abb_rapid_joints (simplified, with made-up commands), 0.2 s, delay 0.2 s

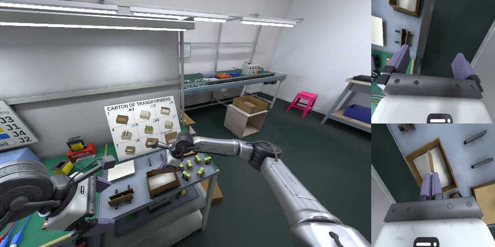R joints 68 56 -67 104 -94 65 -12, 565 -247 114, 31 45 -84, 82 -57 0, 3. L joints 90 24 -72 101 -79 85 -26, 485 -9 253, -4 -41 -91, -97 24 -6, 94. Torso joints 382. Base. Camera 224 -61 611, 61 -57 -55, -69 -73 0
T_ROB_R: MoveAbsJ [67.9,56.2,-66.7,104.0,-94.4,65.0,-11.8], v10, fine, tool0;
T_ROB_R: g_MoveTo 2.7;
T_ROB_L: MoveAbsJ [89.9,23.5,-71.6,100.5,-79.2,84.7,-26.3], v10, fine, tool0;
T_ROB_L: g_MoveTo 94.0;
Set_torso [382.5];
Set_base [0.0,0.0,0.0];

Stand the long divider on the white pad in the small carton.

T_ROB_R: MoveAbsJ [68.3,53.7,-67.2,103.4,-96.3,65.2,-9.4], v80, fine, tool0;
T_ROB_R: g_MoveTo 5.5;
